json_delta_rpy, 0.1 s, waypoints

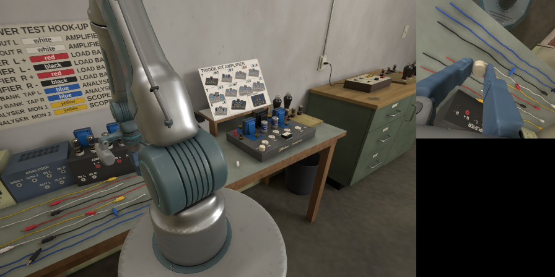R 407 -86 122, 1 1 -100, 1 100 1, 26. Base. Camera -216 179 589, 62 -62 -49, -73 -68 -7

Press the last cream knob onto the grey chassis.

{"arm": {"position": {"x": -38.1, "y": -35.7, "z": -8.1}, "rotation": {"roll": -0.5, "pitch": 0.2, "yaw": -0.3}, "grip": 0.00}, "base": {"forward": 0.2, "left": 0.7, "turn_left": 0.0}}
